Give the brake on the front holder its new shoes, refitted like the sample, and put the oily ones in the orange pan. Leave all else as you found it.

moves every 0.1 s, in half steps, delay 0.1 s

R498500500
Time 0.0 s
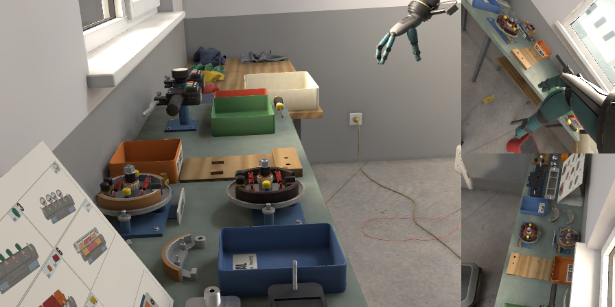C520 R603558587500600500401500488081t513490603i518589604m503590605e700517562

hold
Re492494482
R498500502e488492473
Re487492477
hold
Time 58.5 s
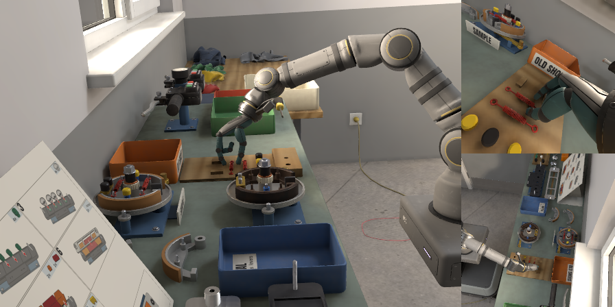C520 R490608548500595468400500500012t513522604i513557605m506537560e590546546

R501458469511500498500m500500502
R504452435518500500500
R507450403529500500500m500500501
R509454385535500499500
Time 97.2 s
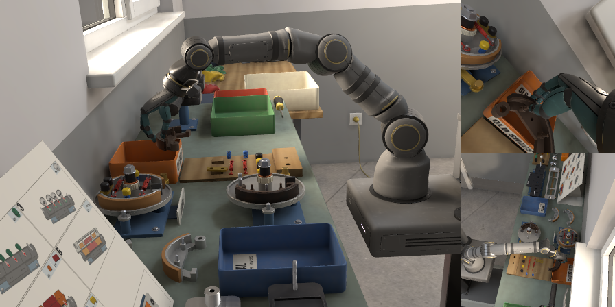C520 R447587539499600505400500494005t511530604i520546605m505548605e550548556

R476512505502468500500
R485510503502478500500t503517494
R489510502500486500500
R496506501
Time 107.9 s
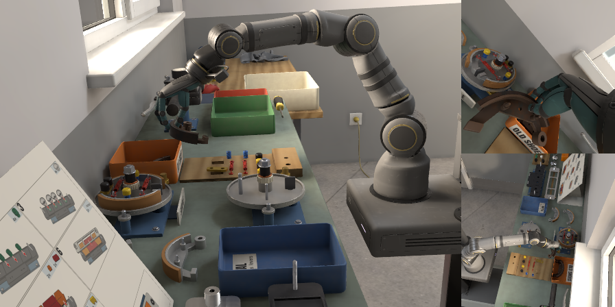C520 R458576526486599496401486493005t513531604i521548605m505548605e565538555

R439518571501546506500
R439520571501546506500
R439520573501548506500
R439522573501548506500
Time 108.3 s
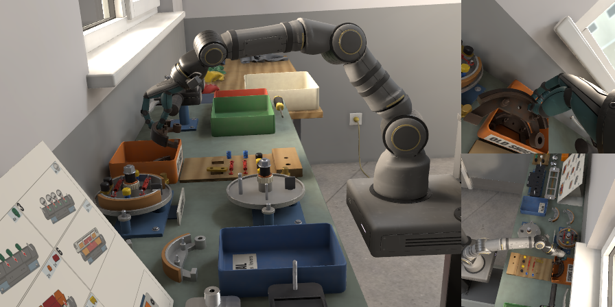C520 R447579539482598500404483521005t514530604i519548605m505547605e557542553

R439524571503548507500
R443524565503544507500
R451524555503538505500
R464522543501528504500t501518493m500494497
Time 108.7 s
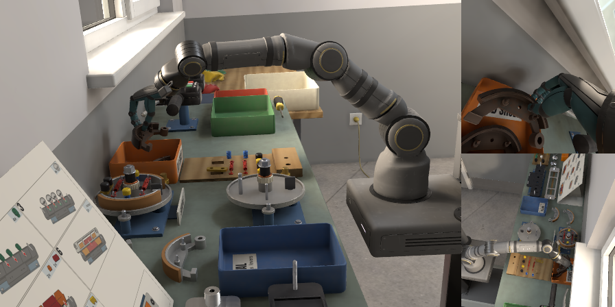C520 R436584551480598506415479547005t514530605i519548605m505547605e546552550

R478518528502518502500
R488512518502512502500
R494506507
hold
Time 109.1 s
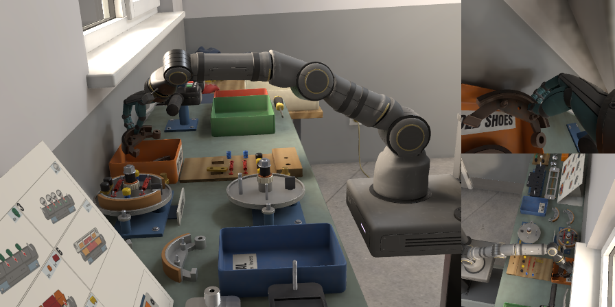C520 R431587557479597510422477559005t514530605i519548605m506547605e539562548

hold
hold
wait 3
R499512504494496499500
R499528504490494498500
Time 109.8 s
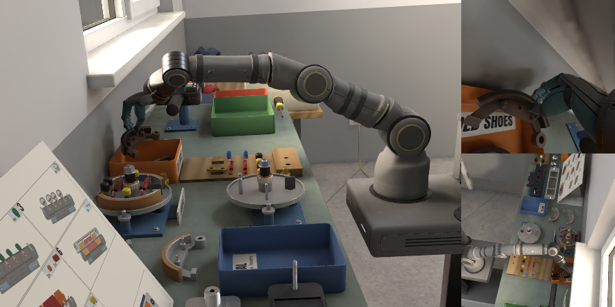C520 R430588557479597511423477559005t514530605i519548605m506547605e539563547

R497548505486490497500
R497560505486490497500
R499564504488492497500
R500560502e502498519
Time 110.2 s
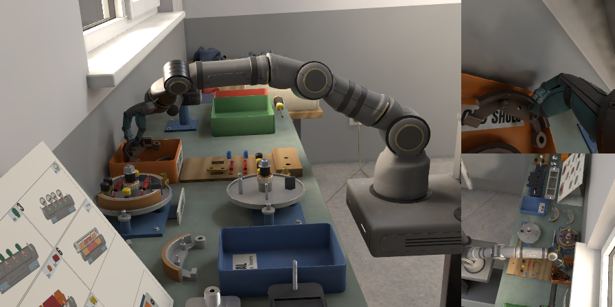C520 R430596558480598502419482557005t513530605i519548605m506547605e540561550

R502548500
R500534502
R502526502
R500522500t500518492i499492497
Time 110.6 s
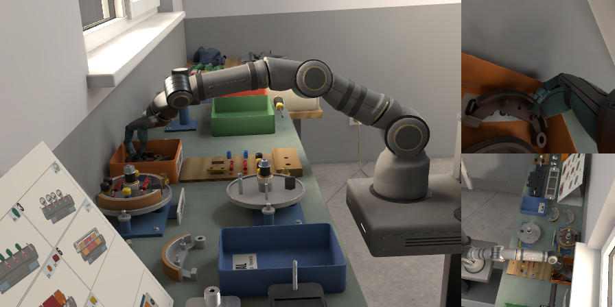C520 R430604558481598500419484556005t513530604i519548605m506547605e540561553

hold
hold
hold
Rt500516494i498490496m499492496
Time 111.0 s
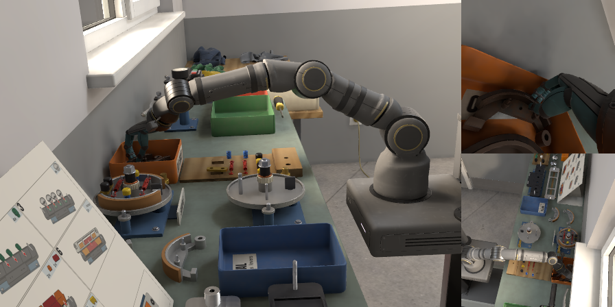C520 R430607558481598500419484556004t513532604i520549605m506549605e540561553

hold
Rt500512496i499492498m499493498
Rt500504498i500498499m500498499
Rt501500500i500501500m500501500
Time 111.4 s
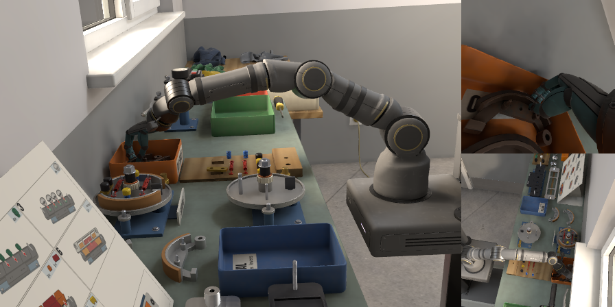C520 R430607558481598500419484556005t512532604i520549606m506549606e540561553

Rt500499500i500502500
Rt500499500i500502500m500502500
Rt500498500i500502500m500502500
Ri500502500m500502500
hold
Rt500498500
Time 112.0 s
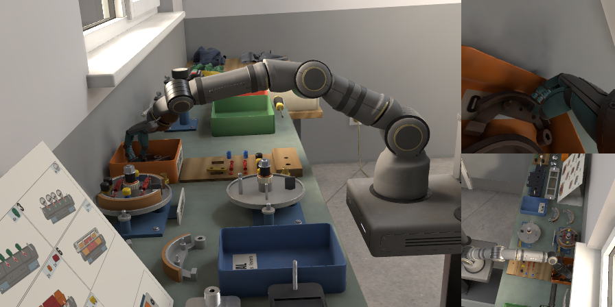C520 R430607558481598500419484556012t512528604i520553606m506553606e540561553

Rt500498500
R502498502t500498500
R502482502
R500460502
R500438500
R502424500
